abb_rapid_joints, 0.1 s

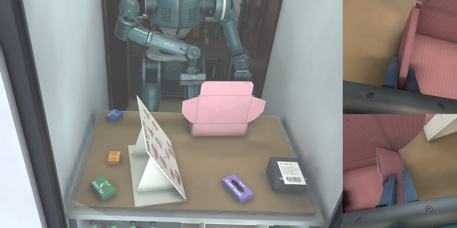R joints 88 8 -106 89 57 -72 92, 524 25 951, 50 0 -87, -1 -100 -1, 12. L joints 13 22 -14 99 17 -76 16, 520 260 840, 51 -2 -86, -2 -100 1, 9. Torso joints 456. Base. Camera 1785 -224 1769, -82 10 -57, 10 99 4
T_ROB_R: MoveAbsJ [88.5,8.2,-106.5,89.4,57.3,-71.6,92.0], vmax, fine, tool0;
T_ROB_R: g_MoveTo 11.8;
T_ROB_L: MoveAbsJ [12.7,22.0,-13.8,99.5,17.3,-76.3,15.9], vmax, fine, tool0;
T_ROB_L: g_MoveTo 9.0;
Set_torso [455.9];
Set_base [0.0,0.0,0.0];

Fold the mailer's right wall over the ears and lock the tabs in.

T_ROB_R: MoveAbsJ [85.9,6.6,-107.5,86.7,55.2,-70.2,92.6], vmax, fine, tool0;
T_ROB_R: g_MoveTo 47.8;
T_ROB_L: MoveAbsJ [12.1,21.7,-14.0,97.9,17.1,-75.0,16.0], vmax, fine, tool0;
T_ROB_L: g_MoveTo 0.0;
Set_torso [455.0];
Set_base [0.0,0.1,0.0];
